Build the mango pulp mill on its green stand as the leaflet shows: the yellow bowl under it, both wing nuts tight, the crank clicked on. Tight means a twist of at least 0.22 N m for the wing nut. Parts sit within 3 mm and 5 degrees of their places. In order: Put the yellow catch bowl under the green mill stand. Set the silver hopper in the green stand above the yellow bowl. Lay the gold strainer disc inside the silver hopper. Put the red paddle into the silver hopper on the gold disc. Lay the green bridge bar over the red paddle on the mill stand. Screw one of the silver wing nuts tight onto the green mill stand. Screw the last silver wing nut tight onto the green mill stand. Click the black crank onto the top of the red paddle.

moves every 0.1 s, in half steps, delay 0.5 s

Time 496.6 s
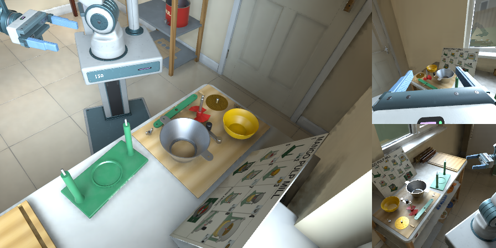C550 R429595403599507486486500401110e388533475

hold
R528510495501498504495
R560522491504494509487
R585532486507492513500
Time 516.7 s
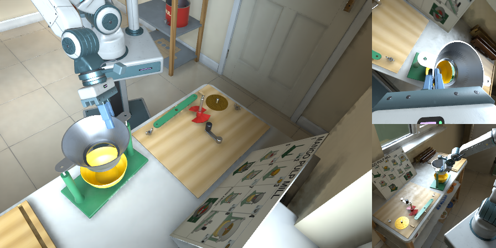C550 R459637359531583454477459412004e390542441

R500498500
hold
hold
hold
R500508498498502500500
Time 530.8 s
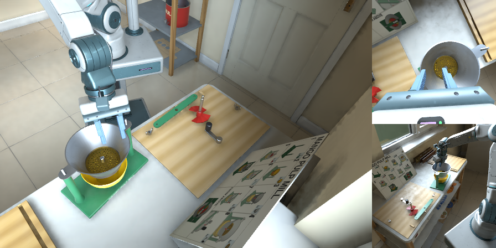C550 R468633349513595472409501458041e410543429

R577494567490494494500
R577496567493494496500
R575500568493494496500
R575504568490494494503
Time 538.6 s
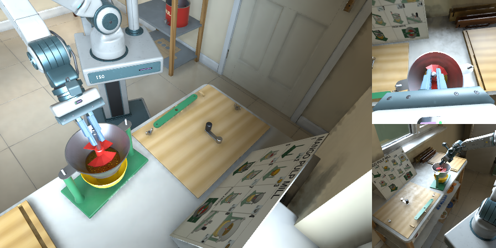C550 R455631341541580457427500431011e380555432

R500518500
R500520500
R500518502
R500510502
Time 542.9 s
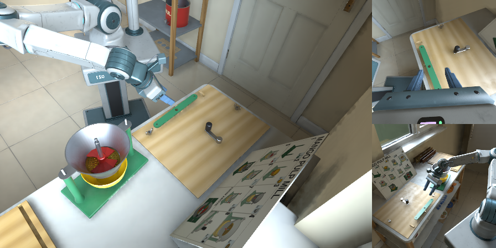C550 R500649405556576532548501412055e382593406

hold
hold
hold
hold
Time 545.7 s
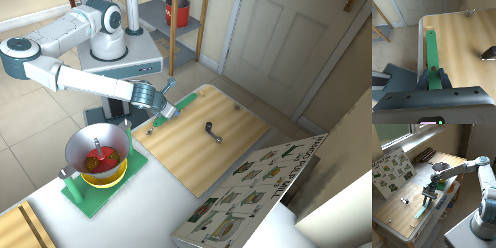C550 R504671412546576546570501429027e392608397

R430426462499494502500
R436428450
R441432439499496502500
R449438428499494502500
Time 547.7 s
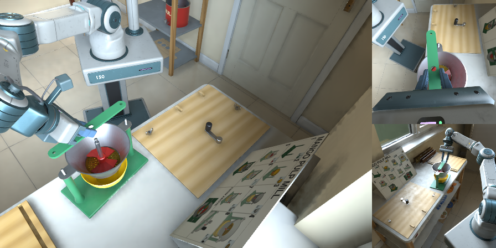C550 R448627345534582547580501440027e395594398

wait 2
R510504489
R520508482500498498500
R522514482
R515518488
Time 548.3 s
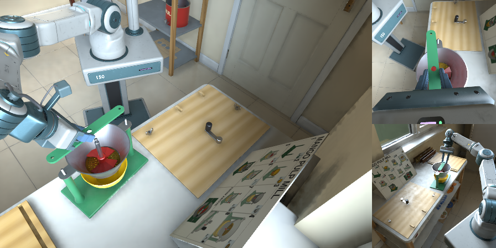C550 R447628345534582546580501440027e395595398

R507520494
R504522499
R500524500
R498524500
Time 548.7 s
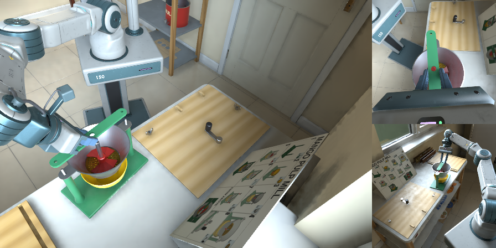C550 R451630342534582547580500440027e400596396

R500524500
R500522500
R500514500
hold
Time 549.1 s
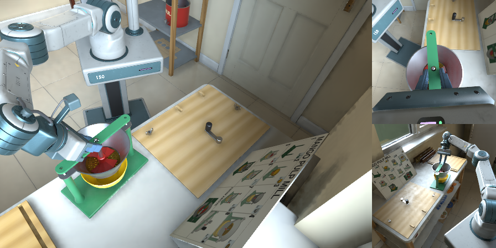C550 R452635341534582546580500440027e401599395

hold
R500500502500500500529
hold
R500500500
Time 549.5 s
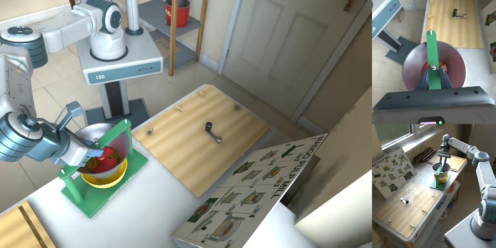C550 R452640341534582546580500440027e400601395

hold
hold
hold
R503474503
R506446509500500502496
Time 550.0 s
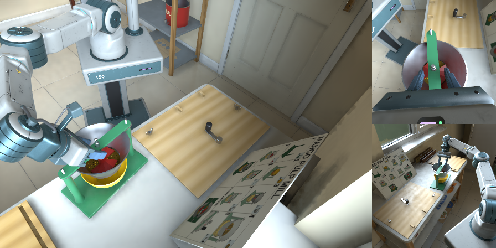C550 R452640341534582547580500440056e399601395

R522436529493502506500
R538440552488504509494
R546450569485506512500
R552466575483506513496
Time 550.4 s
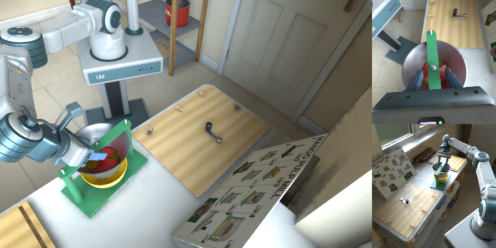C550 R452639341534582547580500440056e399601395

R557490578483506513500
R555512579483506515496
R552532575485506514500e488474518
R549546572485506514496
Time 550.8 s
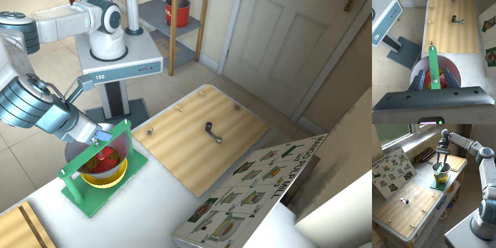C550 R459625351530587539579501438048e394589400

R545560565485504514500
R540572558483504515500
R533584547483506515500
R524590537485506514500
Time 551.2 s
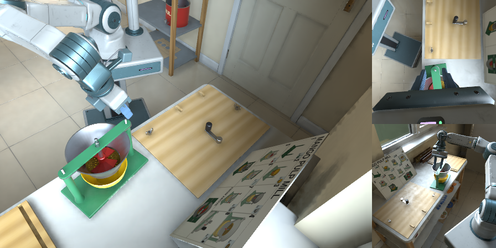C550 R469626366522594528576501435040e390581405

R517594527485504512500
R511596520486504512500e532514479
R508582515488504511500e532516479
R507562511490504509500
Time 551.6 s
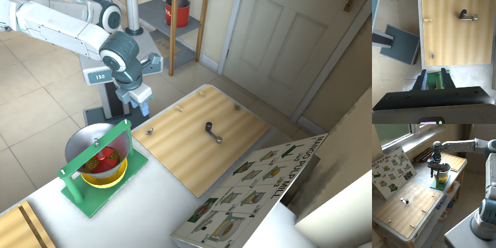C550 R479642380511598514573501432036e393576407

R503532505
R500510502
R498500500500500500500
R500500500
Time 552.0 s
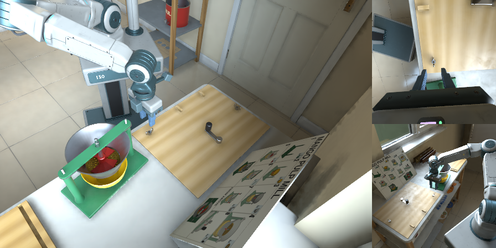C550 R482660385503600505571501430036e398577404

hold
hold
hold
R500514500
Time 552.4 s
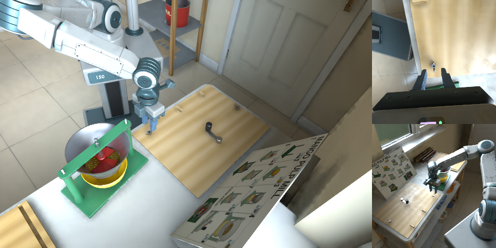C550 R482667386500600501570501429036e402578402

R500530502
R500538502
R500534502498500499500
R500532500
R500528500
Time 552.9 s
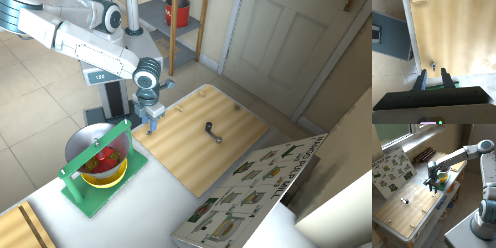C550 R483668386500600501570501429036e402579402

R500516500
hold
hold
R500500500
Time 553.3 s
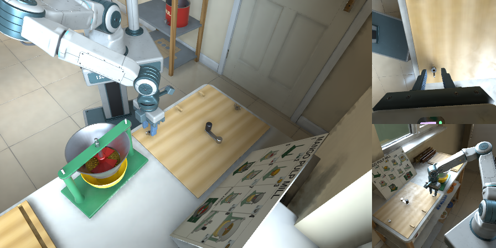C550 R483675386500600500570500429036e403582400

R500500500500500500464
hold
hold
hold
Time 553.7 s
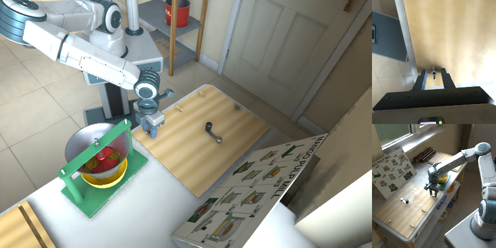C550 R483678386500600500570500429036e403583399

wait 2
R496474499e489492507
R488446501500498500500e480476518
R472424505500494500500e467460531
R460412506500490502500e455454540
R453408502502490501500
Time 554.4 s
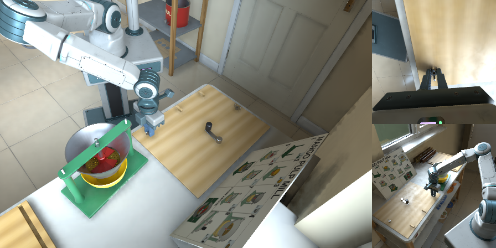C550 R483678386500600500570500429014e403583399

R450410498502490500500
R445416485500490500500
R441420472500490500500
R440430458500488502500e460494531
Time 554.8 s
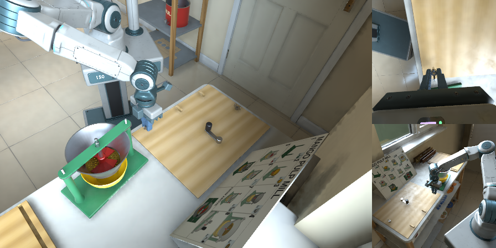C550 R480667387500600500571499430014e399578403

R437438446500488502500
R437448438500490502500
R437454431500490500500
R440458427500490500500
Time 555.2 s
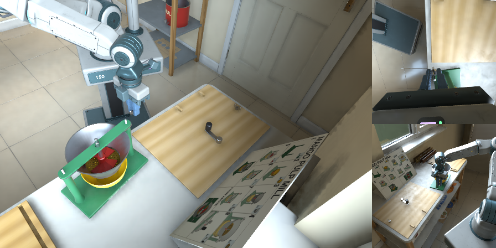C550 R467646385500600500577499437014e385568416

R443462422500490500500
R448468416499488502500
R453474411499488502500
R460482407498490500500
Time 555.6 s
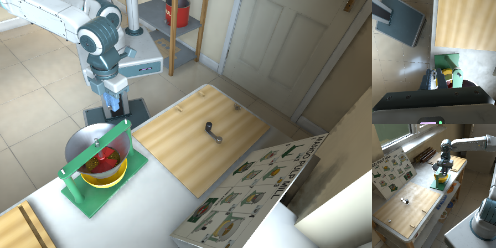C550 R455634375500600500582500442014e380569419

R469490403498490500500
R480500398499490502500
R492508397499490502500
R499514405498490500500
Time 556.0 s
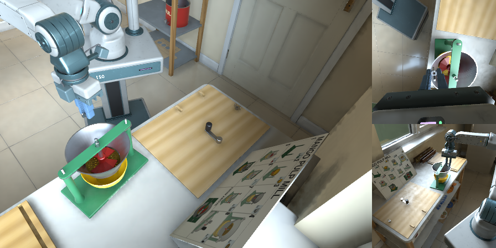C550 R442625355500600501587500451014e381572416

R500518419498490500500
R500524442
R501526465
R502518485
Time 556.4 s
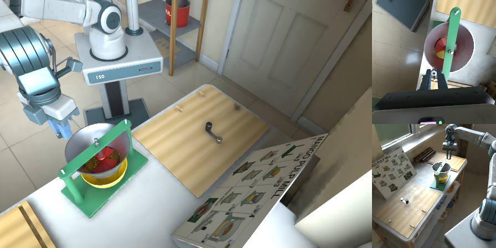C550 R435623334500600501590500457014e392578406

hold
R502500500
hold
hold
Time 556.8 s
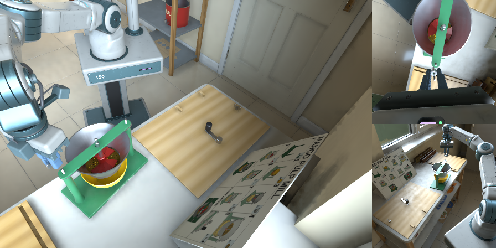C550 R435627320500600501593500462014e402583400

R500500500
hold
hold
R504504509
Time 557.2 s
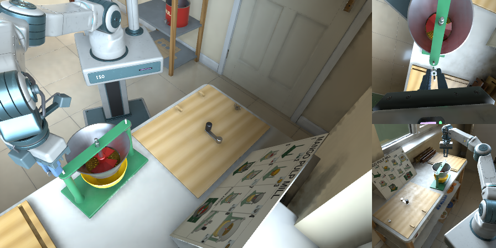C550 R435629318500600500593500462014e404585398

R509510518
R507512519
R506514515
R504518507
R500518502e493516496
R500520500
R500518500
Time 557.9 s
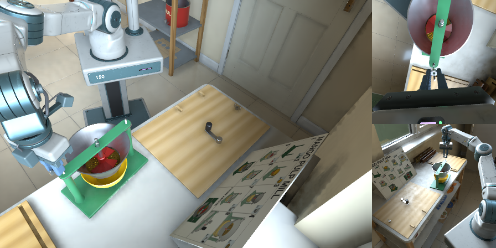C550 R436631320500600500593500462014e400584400

R500510500
hold
hold
R500506500502546500500
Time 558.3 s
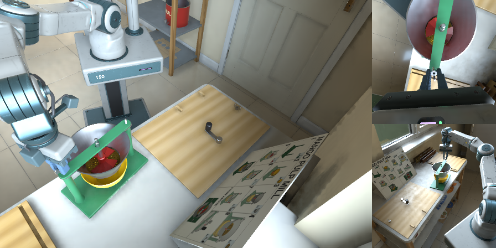C550 R437634322500600500593500462014e398587400

R500506500502590500500
R500506500500608502500
R498506500500610502500
R498506500500610500500
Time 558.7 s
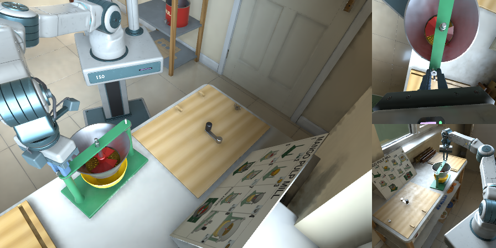C550 R437635322500600500593500462014e398587400

R498506500500610500500
R498506500500610500500
R500506500500610500500
R500506500502610500500e504494501
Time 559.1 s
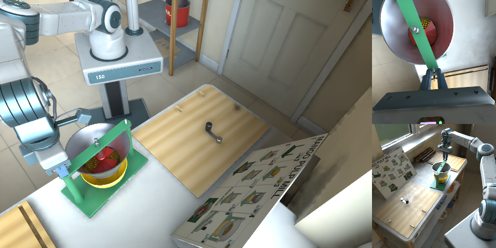C550 R437635322500600500553500415014e399585400

R498506500502610500500
R498506500500610502500
R498506500500610502500
R498506500500610500500
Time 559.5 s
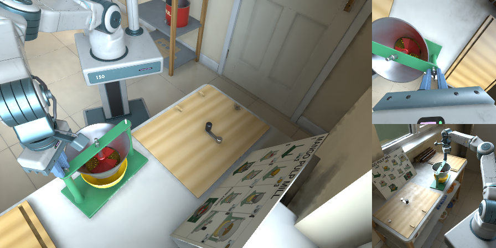C550 R437635322500600500474500403014e400582401

R498506500500610500500
R498506500502610501500
R500506500502610501500
R500506500500610502500
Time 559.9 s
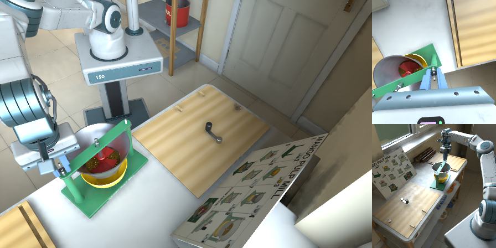C550 R437636322500600500412500452014e401579402

R500506500500610500500e507490502
R498506500500610500500
R498506500500610500500
R500506500500610502500
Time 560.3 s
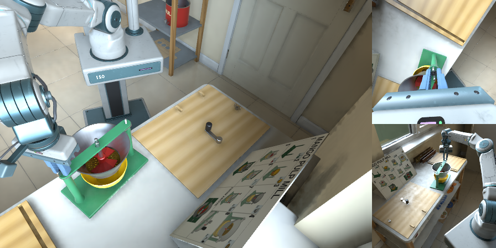C550 R437636322500600501405500531014e403576403

R500504500502610501500
R500504500502610500500
R500504500500610500500
R500504500500610500500
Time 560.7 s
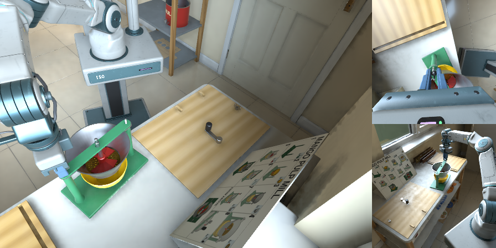C550 R437636322500600500467500594014e406572404

R500504500500602500500
R500504500500566500500
hold
hold
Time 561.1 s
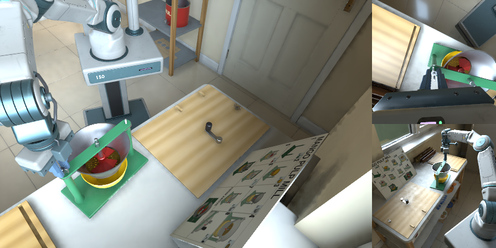C550 R437636322500600501537499593014e409570404

hold
R500504500500500502530
hold
hold
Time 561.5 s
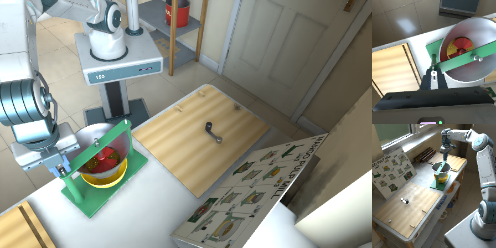C550 R437636322500600500582500557014e412567405

hold
R500500500500476500500
R500500500500432500500e483512496
R498500500501400498500
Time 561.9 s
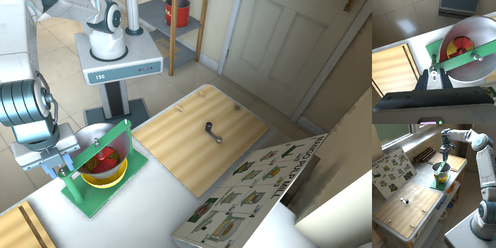C550 R437636322499600501583500556044e412567405

R498500500501390498500
R500500500500388500500
R502498500498388500500
R500500500500390500500
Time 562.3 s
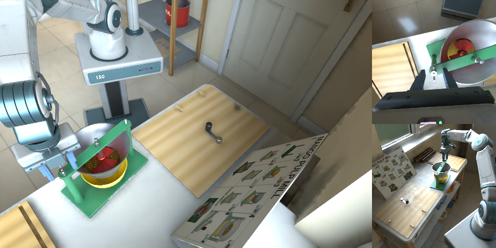C550 R437636322499600501574500567044e412567405

R500500500500390500500
R500500500500388500500
R500500500500388500500
R500500500500390500500
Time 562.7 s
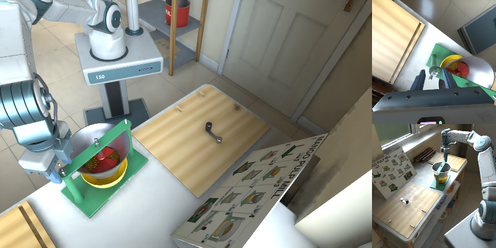C550 R437636322500600501501499600044e408571404

R500500500500390500500
R500500500500388500500
R500498500500388500500
R500500500500414500500e488518495
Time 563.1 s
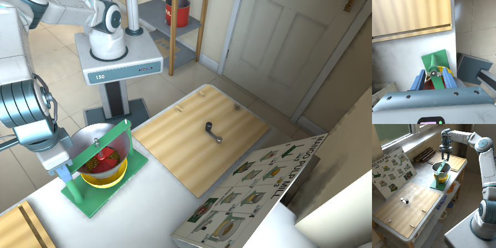C550 R437636322500600501426499568044e405574403

R500500500500458500500
hold
hold
R500500500500502500460
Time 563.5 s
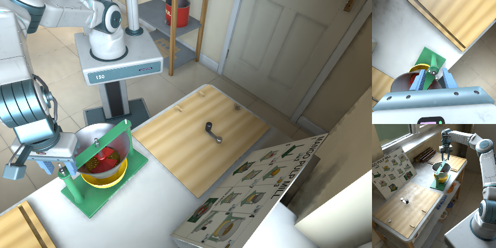C550 R437636322500600500402500481044e402577402

R500500500500500500460
R500500500500500500462
hold
hold
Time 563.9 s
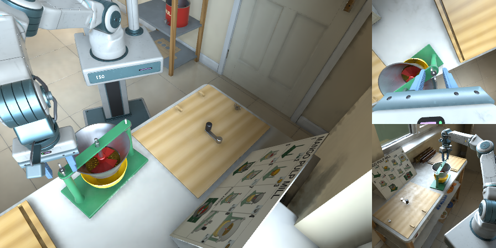C550 R437636322500600500407500463044e401579402

hold
R500500500500524500500
R500500500500570500500
R500500500500600500500
R500500500500610500500
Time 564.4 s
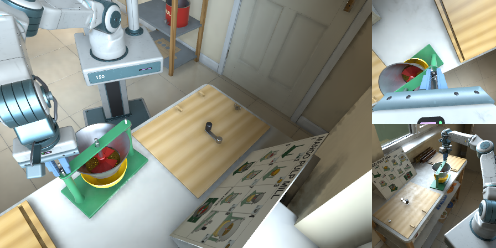C550 R437636322500600501407500463013e401579402

R500500500500612500500
R500500500500612500500
R500500500500610502500
R500500500500610502500
